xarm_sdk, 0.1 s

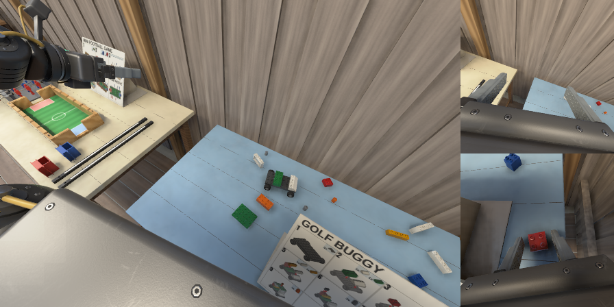R 185 -529 25, 64 3 -77, 6 -100 0, 51. L 426 473 492, 88 -3 -48, -3 -100 2, 110. Base. Camera 121 30 718, 58 25 -78, 40 -92 0
right.set_servo_cartesian([185.4, -528.7, 25.0, 179.9, -40.0, 3.2])
right.set_gripper_position(397)
left.set_servo_cartesian([426.1, 473.3, 491.6, 177.1, -61.2, 1.0])
left.set_gripper_position(850)
base.move(0.0, 0.0, 0.0)

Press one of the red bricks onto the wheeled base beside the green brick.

right.set_servo_cartesian([186.0, -528.1, 21.8, 179.8, -40.0, 3.2])
left.set_servo_cartesian([425.3, 473.7, 491.6, 177.1, -61.3, 1.1])
